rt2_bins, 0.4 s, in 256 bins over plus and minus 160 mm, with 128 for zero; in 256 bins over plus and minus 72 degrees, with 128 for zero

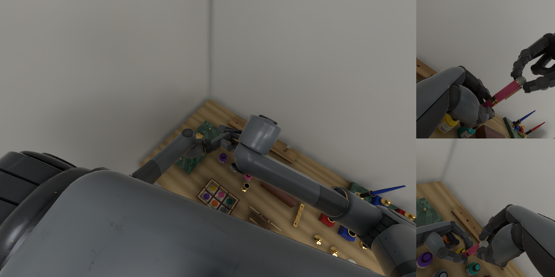R 438 -13 230, 1 -1 -100, 100 -7 1, 13, tips 16 32 124, 25 61 125, 6 62 125, -14 43 56. L 440 -12 143, -17 -99 -1, -99 17 -1, 8, tips 17 -34 123, 25 -59 125, 6 -59 124, -14 -42 56. Base. Head 20 60. Camera 113 24 729, 47 17 -87, 34 -94 0

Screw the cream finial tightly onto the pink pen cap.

0 127 126 128 128 128 205 188 128 127 128 128 130 128 128 129 128 128 127 134 128 128 128 128 128 128 255 128 128 128 128 128 128 128 128 128 128 128 128 128 128 128 128 128
